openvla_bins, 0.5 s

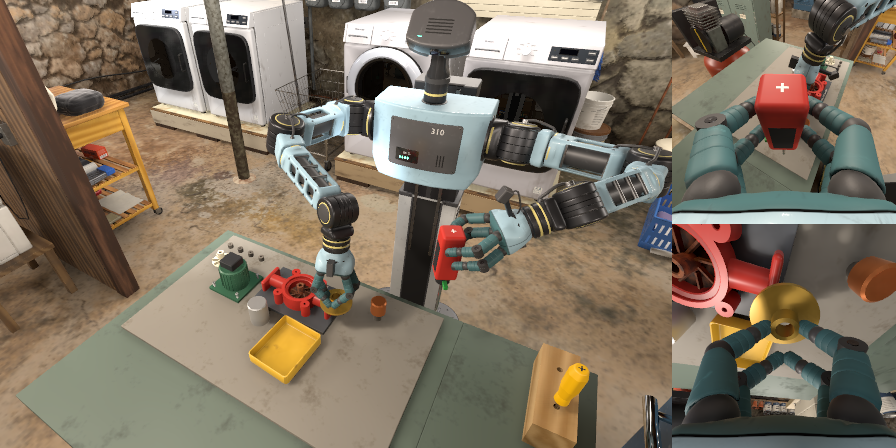R -5 174 870, -4 92 40, 97 13 -20, 23, tips 19 -18 131, 19 21 131, -19 6 126, -19 -7 126. L 220 46 714, -89 35 29, 3 -60 80, 35, tips 19 24 130, 19 -27 131, -19 -26 131, -19 24 131. Base. Camera 766, -2 -80 -60

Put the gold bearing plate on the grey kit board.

153 176 141 128 124 124 20 128 128 128 128 128 128 128 128 128 128 128 128 128 128 128 128 128 128 45 128 128 128 128 128 128 128 128 128 128 128 128 128 128 128
